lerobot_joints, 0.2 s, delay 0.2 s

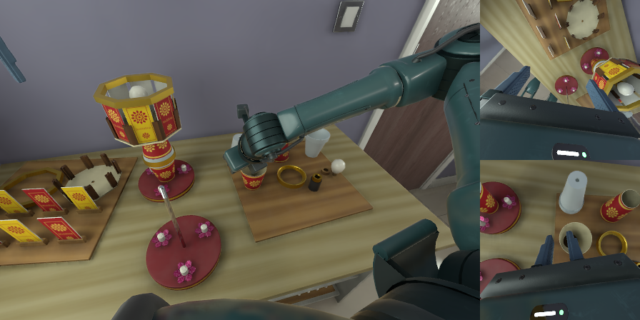R joints 112 48 -123 127 -127 68 -100, 475 -201 121, 59 -7 -80, 10 -98 16, 26. L joints 137 24 -128 64 -46 97 -122, 523 211 373, 0 0 -100, 50 -86 0, 110. Torso joints 348. Base. Head -24 41. Camera 106 -34 484, 69 -30 -66, -40 -92 0
{"right_j1.pos": 112.2, "right_j2.pos": 48.4, "right_j3.pos": -122.8, "right_j4.pos": 127.2, "right_j5.pos": -127.0, "right_j6.pos": 68.0, "right_j7.pos": -99.6, "right_grip.pos": 23, "left_j1.pos": 137.5, "left_j2.pos": 23.5, "left_j3.pos": -128.3, "left_j4.pos": 63.9, "left_j5.pos": -46.1, "left_j6.pos": 97.3, "left_j7.pos": -121.6, "left_grip.pos": 100, "t1.pos": 347.9, "forward.pos": 0.0, "left.pos": 0.0, "turn_left.pos": 0.0, "pan.pos": -23.6, "tilt.pos": 41.3}

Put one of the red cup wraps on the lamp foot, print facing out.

{"right_j1.pos": 111.2, "right_j2.pos": 48.2, "right_j3.pos": -123.1, "right_j4.pos": 127.0, "right_j5.pos": -128.3, "right_j6.pos": 67.7, "right_j7.pos": -98.9, "right_grip.pos": 20, "left_j1.pos": 137.5, "left_j2.pos": 23.5, "left_j3.pos": -128.3, "left_j4.pos": 63.8, "left_j5.pos": -46.1, "left_j6.pos": 97.4, "left_j7.pos": -121.6, "left_grip.pos": 100, "t1.pos": 347.9, "forward.pos": -0.2, "left.pos": 0.1, "turn_left.pos": 0.0, "pan.pos": -23.6, "tilt.pos": 41.3}
